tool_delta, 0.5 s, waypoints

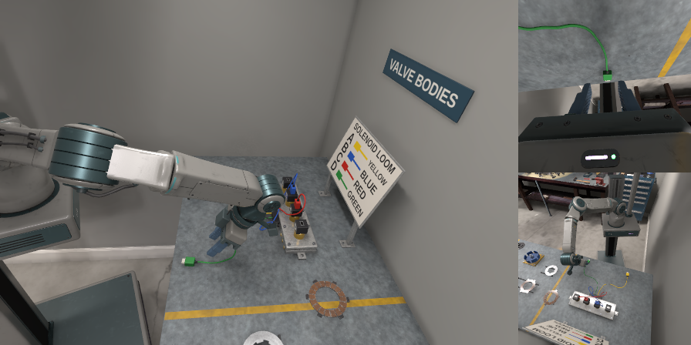R -71 602 488, -55 83 0, 3 2 -100, 44. Base. Camera 684, 5 59 81, 100 -8 0

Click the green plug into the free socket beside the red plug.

R488506590502480505500
